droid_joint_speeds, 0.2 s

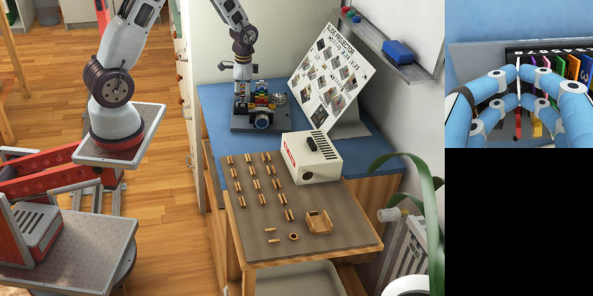R joints -39 29 119 2 30 -57, 647 307 91, 0 3 -100, -9 100 3, 0, tips 19 -8 146, 18 7 147, -18 8 146, -18 -7 147. Torso joints 412. Base. Camera 821 -1081 924, -14 78 -61, 99 17 -1

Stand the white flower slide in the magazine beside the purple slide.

[0.04, 0.03, 0.06, 0.13, -0.14, -0.15, 1.00, 0.000, 0.006, -0.004, 0.000, 0.000, 0.000, 0.000, 0.006, 0.004, 0.000, 0.000, 0.000, 0.000, 0.000, 0.000, 0.00]
